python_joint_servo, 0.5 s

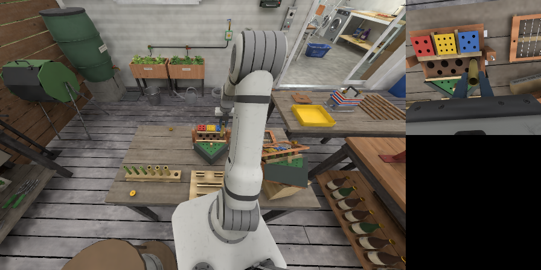R joints 20 27 112 0 41 -1, 516 -162 196, 0 0 -100, -32 -95 0, 21. Torso joints 562. Base. Head -17 50. Camera -2 127 789, 62 -19 -76, -29 -96 0
arm.servo_j([0.343, 0.463, 1.959, 0.005, 0.722, -0.020])
arm.gripper.move(0.021)
torso.move(0.562)
base.move(0.000, 0.000, 0.000)
head.move(-0.299, 0.868)

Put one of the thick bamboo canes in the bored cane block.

arm.servo_j([0.343, 0.497, 1.967, 0.005, 0.680, -0.028])
arm.gripper.move(0.015)
